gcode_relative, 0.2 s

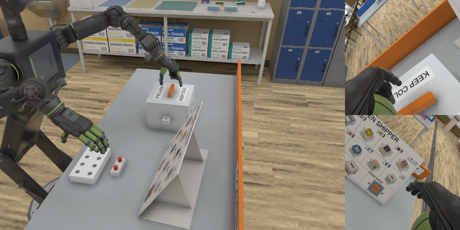R 468 -387 297, 0 0 -100, 100 0 0, 96, tips 15 -25 116, 21 118 116, 4 119 118, -12 119 114, -28 112 97. L 622 209 217, 0 1 -100, -100 -1 0, 58, tips 15 2 124, 15 -98 125, 6 -44 74, -10 -40 66, -22 -39 60. Base. Camera 879 -984 865, -17 81 -57, 98 20 -1

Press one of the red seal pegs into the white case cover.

T2 G91 G1 X-5.8 Y-15.9 Z5.1 A-0.5 B0.1 C-1.0 S43.1
T2 M100 (thumb) 0.1 -6.1 0.4
T2 M100 (index) 0.0 7.6 -0.1
